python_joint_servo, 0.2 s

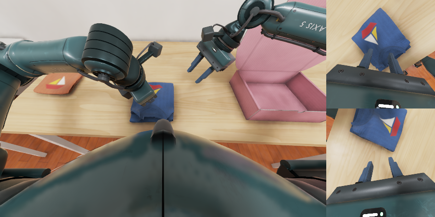R joints 100 51 -91 109 -70 71 -68, 444 -121 903, 5 44 -90, 81 50 30, 45. L joints 87 31 -75 136 -109 99 45, 356 56 892, 44 -13 -89, -77 -57 -29, 44. Torso joints 250. Base. Head 0 55. Camera 101 0 1167, 57 0 -82, 0 -100 0
right.servo_j([1.745, 0.883, -1.581, 1.896, -1.229, 1.237, -1.187])
right.gripper.move(0.045)
left.servo_j([1.525, 0.535, -1.313, 2.375, -1.907, 1.737, 0.777])
left.gripper.move(0.044)
torso.move(0.250)
base.move(0.000, 0.000, 0.000)
head.move(0.000, 0.959)

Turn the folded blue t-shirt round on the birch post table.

right.servo_j([1.752, 0.802, -1.590, 1.774, -1.145, 1.318, -1.348])
left.servo_j([1.584, 0.489, -1.350, 2.333, -1.849, 1.735, 0.937])
torso.move(0.247)
